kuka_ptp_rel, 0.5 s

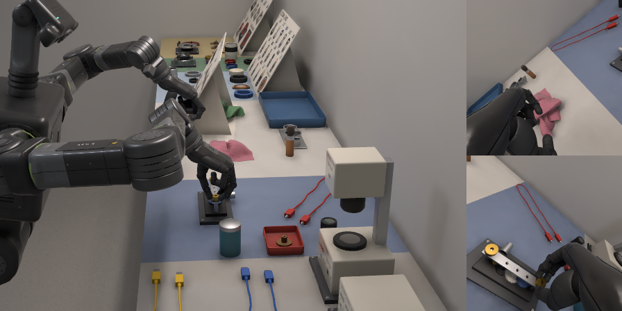R joints 112 29 -96 118 -118 85 -88, 486 -49 65, 0 0 -100, 100 -1 0, 10, tips 14 32 124, 24 55 125, 5 57 125, -10 40 58, -21 40 53. L joints 115 81 -83 132 78 -81 51, 422 304 127, 0 0 -100, -100 2 0, 22, tips 16 -21 107, 16 -73 108, 6 -43 74, -10 -40 66, -21 -39 59. Torso joints 174. Base. Camera 380 -1491 733, 9 93 -37, 99 -10 0

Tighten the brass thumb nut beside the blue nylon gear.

R: PTP_REL {A1 1.23, A2 -5.94, A3 -1.10, A4 -3.96, A5 3.93, A6 9.56, A7 16.10}
R: GRIP(0.0)
R: SET_thumb({thumb_x 2.2, thumb_y 7.5, thumb_z -4.3})
R: SET_index({index_x -1.6, index_y -3.9, index_z -2.8})
R: SET_middle({middle_x -0.3, middle_y -3.6, middle_z -2.6})
R: SET_little({little_x -0.4, little_y 0.9, little_z -1.0})
L: PTP_REL {A1 0.04, A2 -0.04, A3 0.02, A4 0.02, A5 0.02, A6 -0.06, A7 0.05}
L: GRIP(22.4)
